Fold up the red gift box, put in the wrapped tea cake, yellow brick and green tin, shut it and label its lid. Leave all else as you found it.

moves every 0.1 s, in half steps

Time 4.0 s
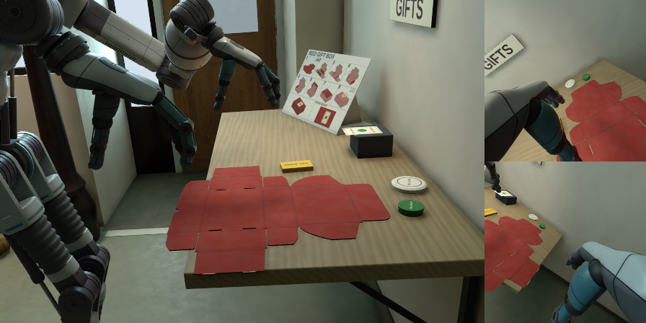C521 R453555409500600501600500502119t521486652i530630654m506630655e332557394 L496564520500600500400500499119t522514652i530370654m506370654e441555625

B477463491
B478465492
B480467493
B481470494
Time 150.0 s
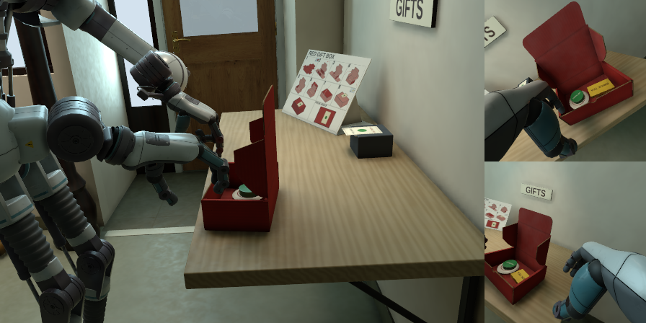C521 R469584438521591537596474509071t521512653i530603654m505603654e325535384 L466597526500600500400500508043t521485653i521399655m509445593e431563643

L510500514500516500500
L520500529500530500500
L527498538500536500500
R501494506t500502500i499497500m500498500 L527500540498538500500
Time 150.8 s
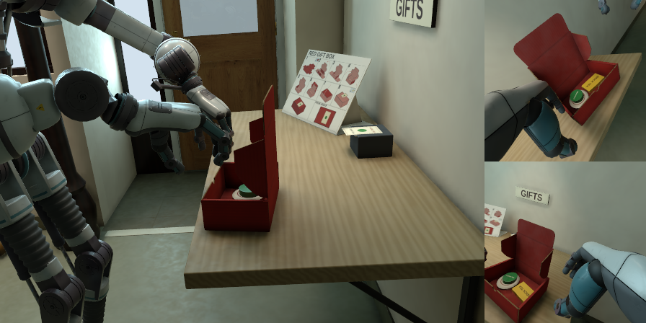C521 R472570450523591535597475502058t521518653i530596654m505597654e328542386 L475598539500600501415500553043t521485653i521399655m509445593e429545666

R527414581500516498500m500499500 L527500538498540502500
R535418582498514498500t501511499i500493500m500497500 L527498538498538502500
R547428583498512500500t500501500i500498500 L527498538498538502500
R559436581500512500500t500502500i500498500m500496500 L529498538498538500500
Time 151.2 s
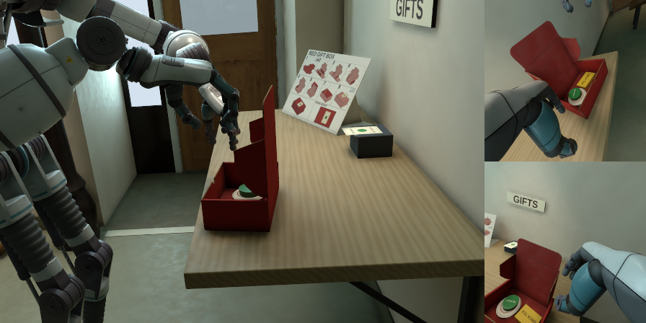C521 R480555466527591532596474492049t522524653i530592654m505593654e345554395 L479597547501600501432500574043t521485653i521399655m509445593e428535675

R572448581500510500500t500506500i500496500 L529500538498538502500
R578456580500508498500t501516498i500490499m500495499 L529500538498538502500
R580458578498508498500t499500500i500499500m500498500 L529498538498538502500e505450521
R581462574498508500500t499498500i500501500 L527498536500538500500
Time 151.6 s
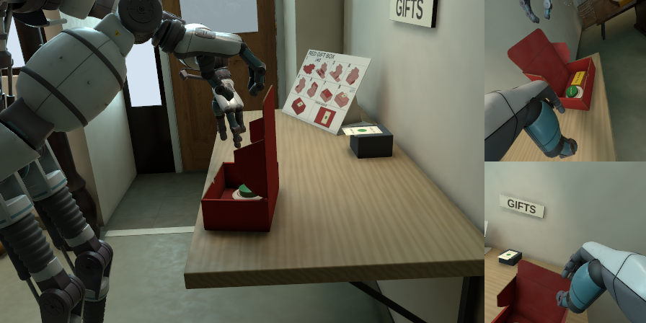C521 R495546482529591530596474486037t522531652i530587654m505590654e372563408 L485598554500600500455500589043t521485653i521399655m509445593e428525681

R586472566500508500500t499494501i500503501m500499501 L527498536500538500500
R583486556500506498500 L527500536500538502500
R554494534 L529500536498538502500
R521496511498502498500 L527498536500538502500
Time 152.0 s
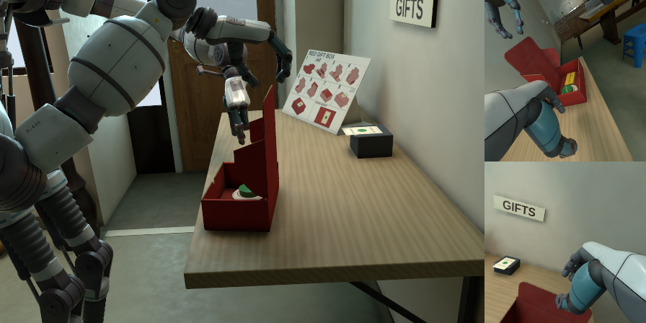C521 R510544492530591529595474483041t521528653i530589655m505589655e392564421 L491598562501600500480500598043t521485653i521399655m509445593e429520682

L525498536500538502500
R496500497 L522498531500536500500
L515498522500524500500
L509500509
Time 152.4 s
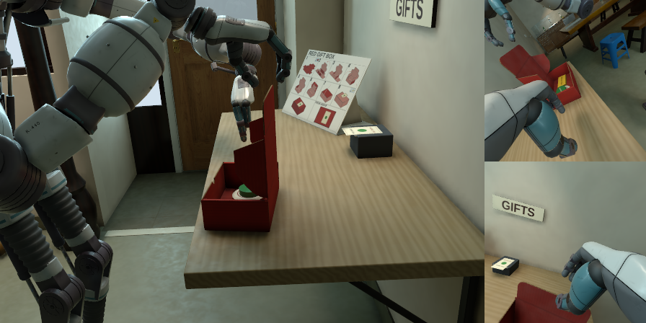C521 R509544491530591529595474482041t521528653i530589655m505588655e392564421 L494597567501600500501500600043t521485653i521399655m509445593e431519681

hold
hold
hold
hold
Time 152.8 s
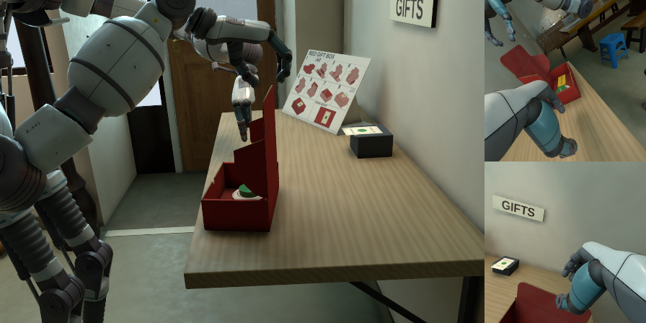C521 R509544491531591529595474482041t521528653i530589655m506588655e392564421 L495597567500600500501500600043t521485653i521399655m509445593e431519681

hold
R500500498
L500498500
R500498498
hold
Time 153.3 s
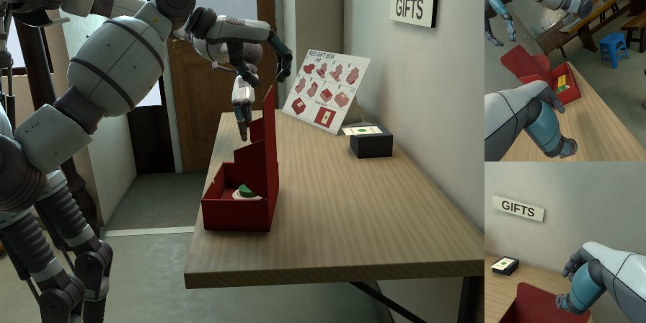C521 R509543491531591529595474482041t521528653i530589655m506588655e392564421 L495597567500600500501500600043t521485653i521399655m509445593e431519681

hold
Lt500502500i500497499m500500501
Lt500515501i501481497m499495515
Lt498534496i504466491m497467540
Lt499546485i507452481m497428542
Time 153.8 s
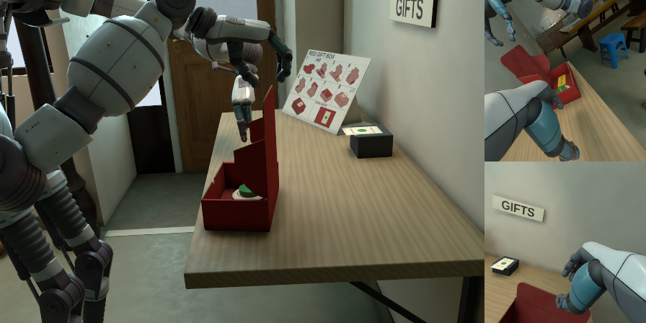C521 R509543491531591529595474482041t521528653i530589655m505588655e392564421 L495597567500600500501500600073t521502654i522380651m507437614e431519681

Lt500541478i507466483m498408521
Lt500525482i505478486m500431498
Lt501510490i502490492m501466491
Lt501503495i501495496m501488494
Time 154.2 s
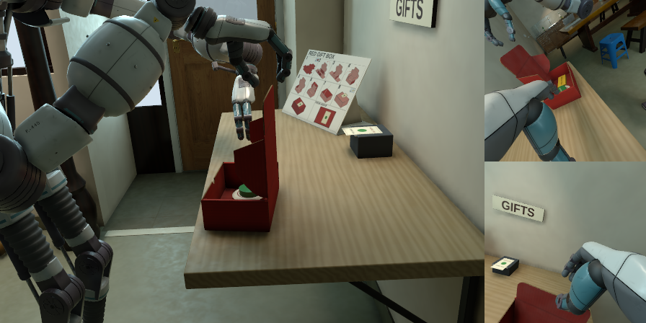C521 R509543491531591529595474482041t521528653i530589655m506588655e392564421 L495597567500600500501500600119t520543632i530342632m506344634e431519681

hold
R498518500t500503500i500496500m500496500 L523504495500502502500t500493507i500504504m500503504e518500484
R492546499t500504499i500497499m500498499 L565510485501504504500t501489511i500508508m500507508e543512453
R492570497t500501500i500499500m500498500 L598516475501506506500t500489510i500510510m500510510e563524426
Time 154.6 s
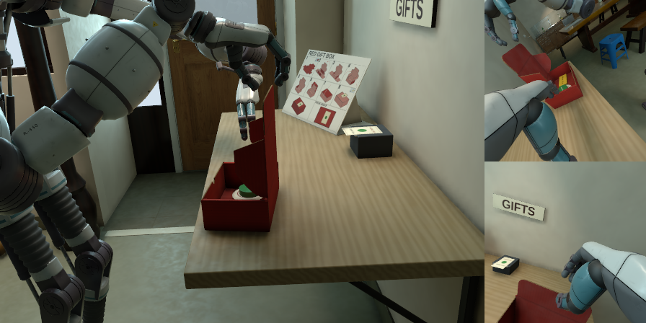C521 R508547491530591529595474483036t521530653i530586654m506586655e389565421 L500598566499600500502500600119t521538637i530344635m506344636e435520677

R496570497t500501500i500499500m500499500 L611518469501506508500t500490506i500511509m500511509e569526413
R500552498t500505499i500496499m500497499 L611518471501506508500t500491505i500511508m500511508e568522406
R500524500t500501500i500498500m500497500 L609518473501506506500i500511508m500511508e566520400
Rt500503500i500497500m500495500 L599516467501506504500i500511507m500511507e563514394
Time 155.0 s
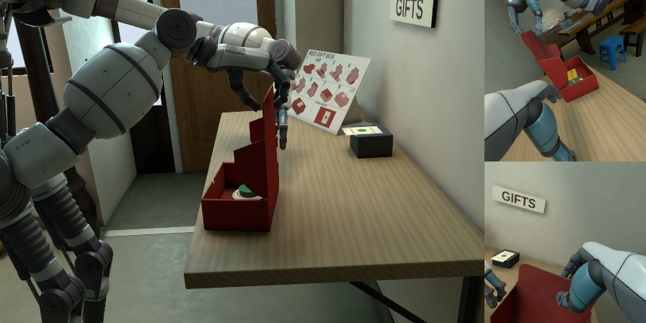C521 R508558490531591529595474482030t521533652i530583654m506583654e384569421 L522602560493600500507501600119t522526645i530358646m506358648e449525658

Rt500502501i500498501 L585520457503506505500t500498501i500511507m500511507e558514389
Ri500496500m500495500 L557522437503508505500t500498501i500511505m500511504e551512392
Rt500503500i500496500m500495500 L524526415503508506500t500495503i500511504m500511502e540514401
Rt500504500i500495500m500495500 L496530398503506506500t500493505i500511502m500511501e529518411
